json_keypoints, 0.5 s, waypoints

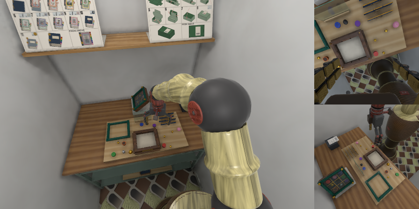R 532 254 276, 0 0 -100, 0 -100 0, 132. Base. Camera 56 203 989, 67 8 -74, 12 -99 0
{"arm": {"points": [532.2, 253.9, 395.8, 531.7, 329.8, 275.7, 532.2, 177.8, 275.9]}, "base": [0.0, 0.0, 0.000]}

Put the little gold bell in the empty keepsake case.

{"arm": {"points": [488.3, 333.4, 343.2, 481.7, 386.8, 223.1, 493.6, 279.6, 223.3]}, "base": [0.1, 0.0, 0.000]}
